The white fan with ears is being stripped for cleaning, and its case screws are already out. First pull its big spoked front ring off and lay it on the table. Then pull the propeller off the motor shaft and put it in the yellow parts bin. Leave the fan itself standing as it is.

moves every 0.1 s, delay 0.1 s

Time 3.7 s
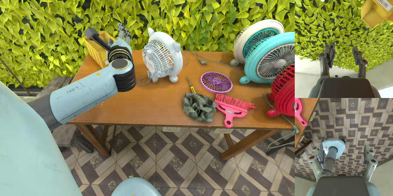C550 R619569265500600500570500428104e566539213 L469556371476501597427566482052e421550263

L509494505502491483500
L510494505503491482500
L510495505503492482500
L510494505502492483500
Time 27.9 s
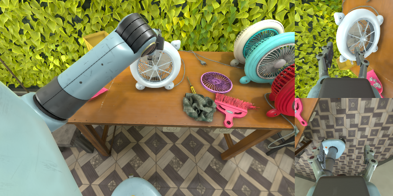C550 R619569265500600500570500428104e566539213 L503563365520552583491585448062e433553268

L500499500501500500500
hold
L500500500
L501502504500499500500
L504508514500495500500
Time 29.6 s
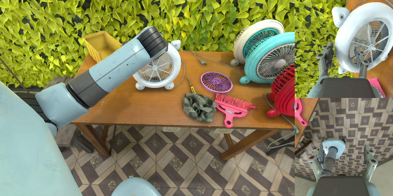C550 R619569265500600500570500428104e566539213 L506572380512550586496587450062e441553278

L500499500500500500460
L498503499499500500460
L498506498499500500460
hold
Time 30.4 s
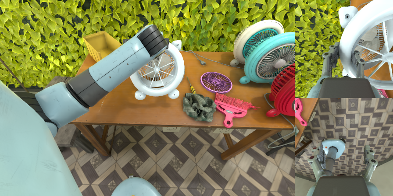C550 R619569265500600500570500428104e566539213 L507567382514545588497589455015e441553278

hold
L496519497
hold
L496518497
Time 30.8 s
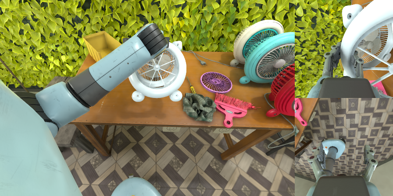C550 R619569265500600500570500428104e566539213 L507567382513545588497589455011e441553278

L497511497496500501500
L499502497499500500500
L500497490500500500500
L500493481
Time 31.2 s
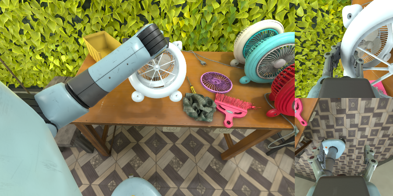C550 R619569265500600500570500428104e566539213 L507566381513544589497590456011e441553277

L501490475
L501490475
L501491478
L501492481
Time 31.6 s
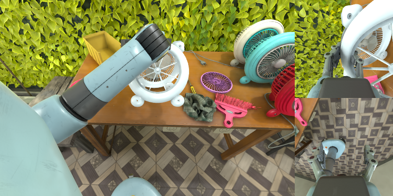C550 R619569265500600500569500428104e566539213 L508563372513545588497589455011e442554268

L500496488
L500498495
hold
hold
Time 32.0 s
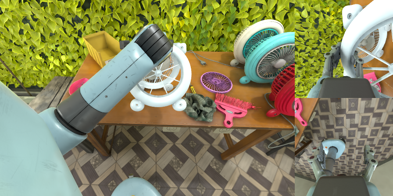C550 R619569265500600500570500428104e566539213 L508561366513544589497590456011e444554261

L486507496497496499500
L470515492494492498500
L458522489493490497500
L452525488492488497500
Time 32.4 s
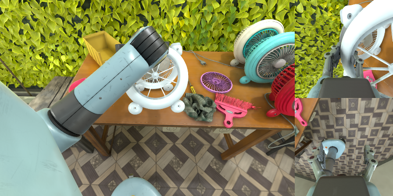C550 R619569265500600500570500428104e566539213 L502564365509548587501588452011e439553261

L450526487491487497500
L450526486490486497500
L450527486490486497500
L450527486491486497500
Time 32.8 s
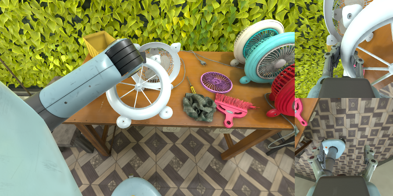C550 R619569265500600500569500428104e566539213 L482575359497558581515581443011e422550262

L450528487491485497500
L450529490490484497500
L453530495490484497500
L457530500490483497500
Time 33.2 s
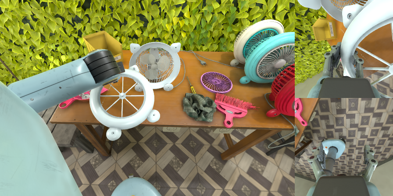C550 R619569265500600500570500428104e566539213 L461588354484568571532572438011e405543267

L463530506490483496500
L469530510490483496500
L477528510491484496500
L485524508492486497500
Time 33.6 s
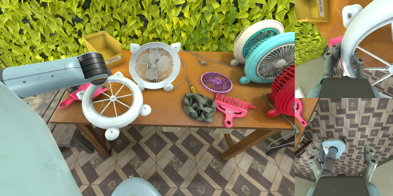C550 R619569265500600500570500428104e566539213 L444601356472578555551561439011e397537279

L492518504494489497500
L497513501496493497500
L499506500498496498500
hold
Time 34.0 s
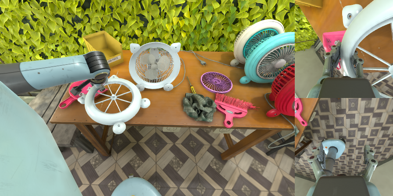C550 R619569265500600500570500428104e566539213 L440610358467584543564553444011e400537284

hold
hold
L501508502
L502517505
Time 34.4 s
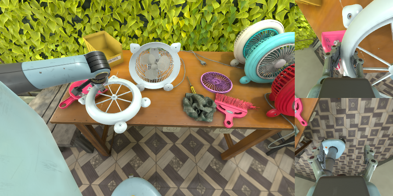C550 R619569265500600500570500428104e566539213 L440610358467584542565553445011e400538285

L503520505500500500500
L502519504
L501515502
L501513500
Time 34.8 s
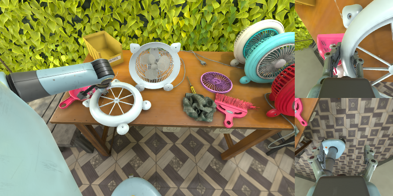C550 R619569265500600500570500428104e566539213 L440619360466584542564553445011e406542283

L501511500
L500509499
L500505499
hold
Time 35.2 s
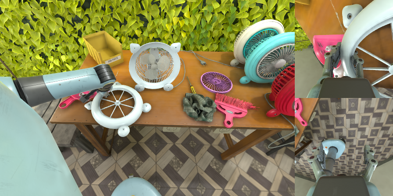C550 R619569265500600500570500428104e566539213 L441624360466584542564553445011e409543283

hold
hold
L500500500500500500540
L500501500500500500540
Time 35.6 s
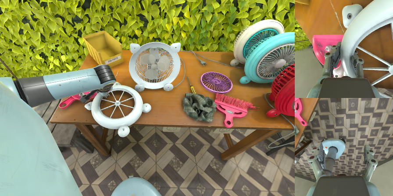C550 R619569265500600500570500428104e566539213 L441624360467584542564553445012e410544282

L500501499500500500540
L501499499
L502498498
L503499497
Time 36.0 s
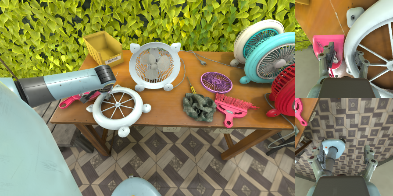C550 R619569265500600500570500428104e566539213 L441624360466584542564553445058e410544282

hold
L501500499
hold
hold
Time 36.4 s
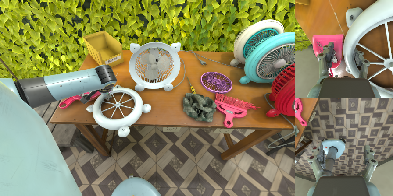C550 R619569265500600500570500428104e566539213 L442623360466584542564553445058e410544282

L505490494
L509479489
L511473486
L511474486501498499500
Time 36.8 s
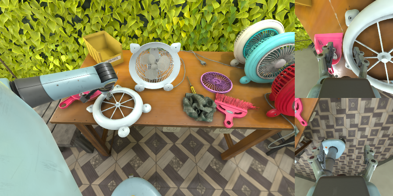C550 R619569265500600500569500428104e566539213 L444618357467584542564553445061e409543280

L511478489502493496500
L511482493503488493500
L513484495504485491500
L516485496505484490500
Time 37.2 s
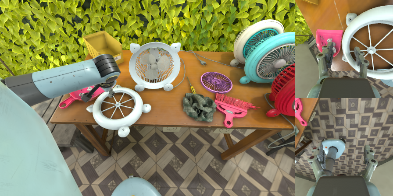C550 R619569265500600500570500428104e566539213 L449609352468585541574550455062e407543279

L518486497505484489500
L519486498505484490500
L520486499504484490500
L521486500504484489500
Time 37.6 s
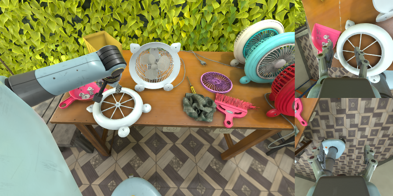C550 R619569265500600500570500428104e566539213 L457603351471587540589540478062e410544279

L522487500504484489500
L522487501505485490500
L522487501505485490500
L523487501504484489500
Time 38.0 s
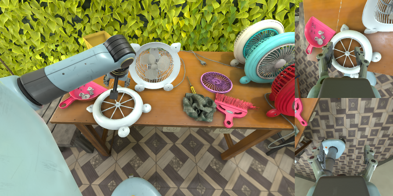C550 R619569265500600500570500428104e566539213 L466597352476588540597526502062e416547279

L523486502504484489500
L523486503504485489500
L523487503504485489500
L523487503504484489500
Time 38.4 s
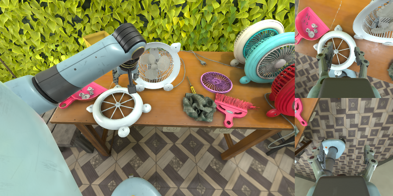C550 R619569265500600500570500428104e566539213 L476591353481590540596509526062e424550280

L523487503504484490500
L522487503504485490500
L522487503505485489500
L522487503505485489500
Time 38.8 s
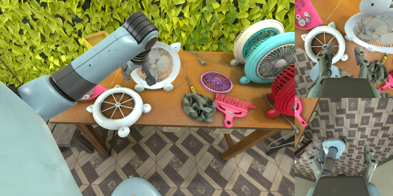C550 R619569265500600500570500428104e566539213 L486586354485590542588492548062e433552280

L522487503504485489500
L521487504504484489500
L520488505504484489500
L520490505504485489500
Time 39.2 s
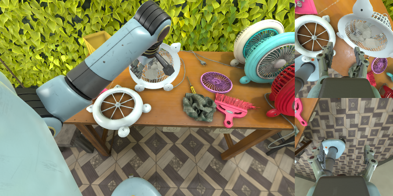C550 R619569265500600500570500428104e566539213 L495580356490589544571476566062e442553280

L519490506504485489500
L518491506504484489500
L516492508504484490500
L515494509504484490500
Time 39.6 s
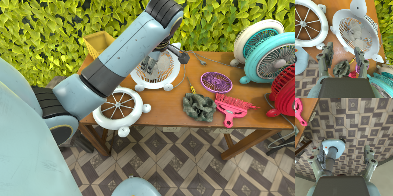C550 R619569265500600500570500428104e566539213 L503577358493588547549462578062e450553280

L513496509504484489500
L511498509504485489500
L507501509504486490500
L504503508503487492500
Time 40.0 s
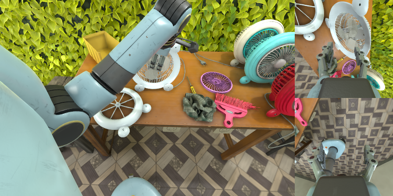C550 R619569265500600500570500428104e566539213 L508575363495586551524452584062e455552282

L502503506502490494500
L501503504502493495500
hold
hold
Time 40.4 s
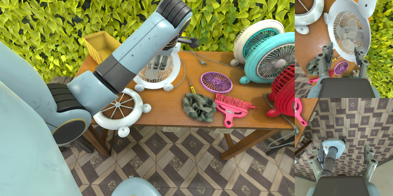C550 R619569265500600500570500428104e566539213 L509577365495585553508448585062e456552283

L500500500500500500500
L500500500
L500500501500500500474
L499502505
L499505510
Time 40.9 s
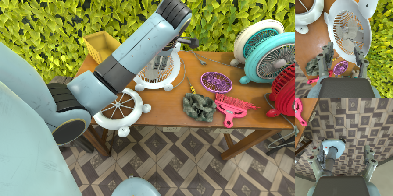C550 R619569265500600500570500428104e566539213 L509577365495585553507447585057e456552283

L499507513
L499507513500499500500
L499506512
L499506512
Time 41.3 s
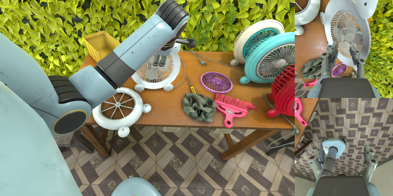C550 R619569265500600500570500428104e566539213 L509580371494585553507448585036e455551287

L498507512501500500500
L499509511
L499511510
L499512509
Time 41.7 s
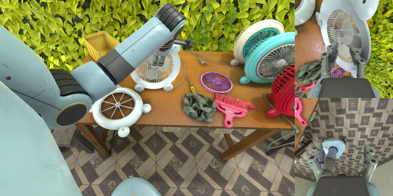C550 R619569265500600500570500428104e566539213 L508584376494584553507447585036e455550290

L497512508
L494510506
L491506503500500500500
L488502500
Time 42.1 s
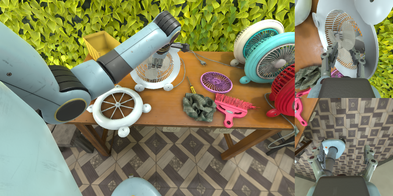C550 R619569265500600500570500428104e566539213 L506589379494584553507447584036e453550293

L488500499
L489500499
L493500499
hold
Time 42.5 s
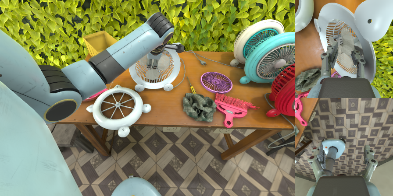C550 R619569265500600500570500428104e566539213 L502589379494584553507447584036e449550293

hold
L500500500
L500500500500500500464
L500499501
L500498502
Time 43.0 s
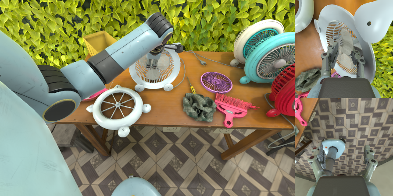C550 R619569265500600500570500428104e566539213 L502589379494584554507447584034e448550293

L499498503
L500499503
L500498504
L500497504
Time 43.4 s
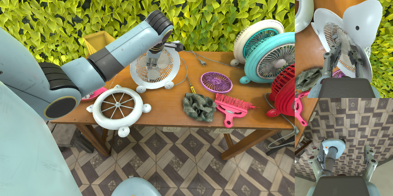C550 R619569265500600500570500428104e566539213 L502589380494585552507449586015e448549294

hold
hold
hold
hold
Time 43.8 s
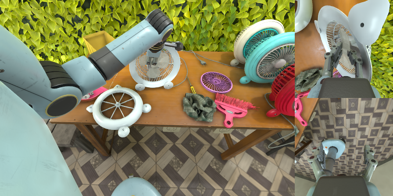C550 R619569265500600500570500428104e566539213 L502589381494585552507448585010e448549295

L500502500
L500506499501500500500
L500507497498500500500
L500507495494500500500
L500507494491500500500
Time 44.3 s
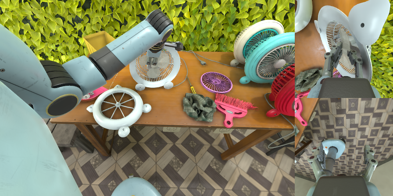C550 R619569265500600500570500428104e566539213 L502589381494585552507449586010e449549296

L499506494491500500500
L500506492490500499500
L500506492489500499500
L500507493490500499500
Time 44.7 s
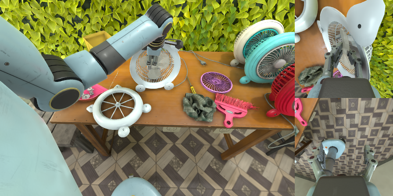C550 R619569265500600500569500428104e566539213 L502589379495590543506457590009e449548299

L499507494491500499500
hold
hold
hold
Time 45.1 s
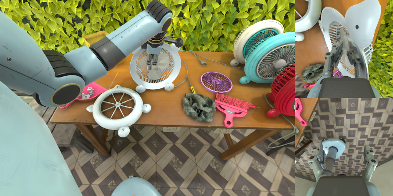C550 R619569265500600500570500428104e566539213 L502589379495592538506462592008e449547301

L500509494492500499500
L500509493491500499500
L500510492490500499500
L500510492489500499500
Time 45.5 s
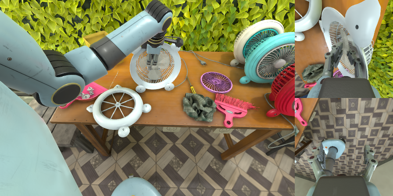C550 R619569265500600500570500428104e566539213 L502589378495593537506463593008e449547301

hold
hold
hold
L499510494497500499500
L499509493503500500500
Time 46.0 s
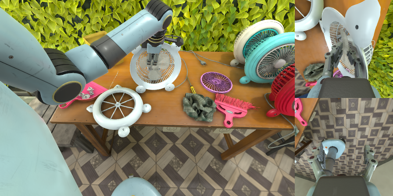C550 R619569265500600500570500428104e566539213 L502589378495594535506465594008e449546302

L500506495507500500500
L500502498508501501500
L499501500506501500500
L499501500
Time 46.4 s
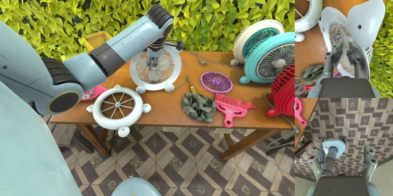C550 R619569265500600500570500428104e566539213 L502589376494590543506457590008e449549296

hold
hold
L499501500503500500500
hold
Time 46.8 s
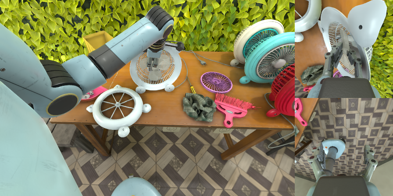C550 R619569265500600500570500428104e566539213 L502589376495590544506456590008e448549296

L500501501503501503500
L501500501503501506500
L501500501502502510500
L502499500501502513500
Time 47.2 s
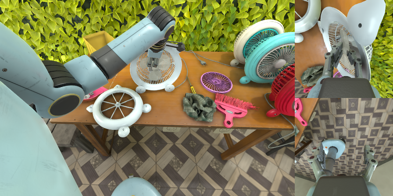C550 R619569265500600500570500428104e566539213 L503589376493589545507456589008e450549295

L502499500501502513500
L503500500502502511500
L502500500501502509500
L501500500501502508500
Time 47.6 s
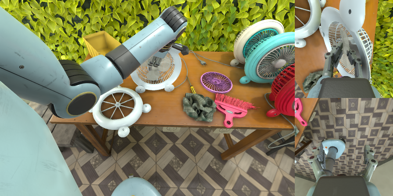C550 R619569265500600500570500428104e566539213 L504588376479587544517459589008e459548295

L501500500501501506500
hold
hold
hold
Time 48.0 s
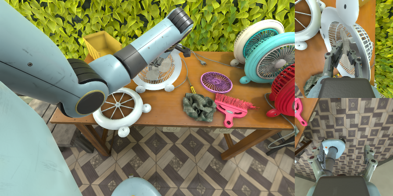C550 R619569265500600500569500428104e566539213 L504588377473586544521461589008e463548295

L499501500501500501522
hold
hold
hold
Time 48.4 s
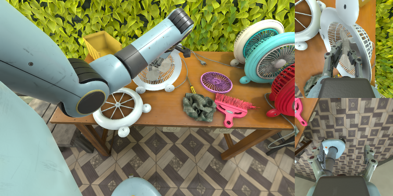C550 R619569265500600500569500428104e566539213 L504588377473586544522461589015e463548295

hold
hold
hold
L502497497
L505492494
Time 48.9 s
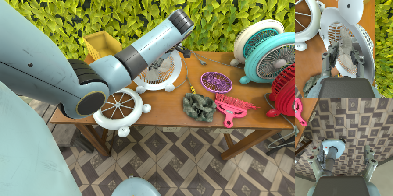C550 R619569265500600500569500428104e566539213 L504588377473585545522460589030e463548295

L508488490
L510485488
L510483485
L512481483
